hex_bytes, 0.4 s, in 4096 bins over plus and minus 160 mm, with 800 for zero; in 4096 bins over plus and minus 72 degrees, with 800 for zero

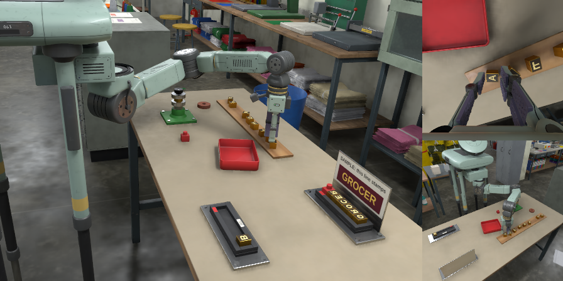R 235 554 1253, 0 100 0, 8 0 100, 32. Base. Camera 612, 2 42 90, 100 -5 0

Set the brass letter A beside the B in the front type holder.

7E57F88978008007F9BC3800800800
